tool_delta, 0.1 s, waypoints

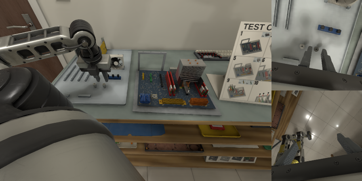R 515 102 -196, 0 100 0, 69 0 -72, 110. L -148 314 393, 1 97 26, 100 0 -3, 26. Base. Head 46 45. Camera 374, 0 70 71, 100 0 0

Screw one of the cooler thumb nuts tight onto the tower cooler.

R501499500 L495500518499500503500 B500500500 E499500
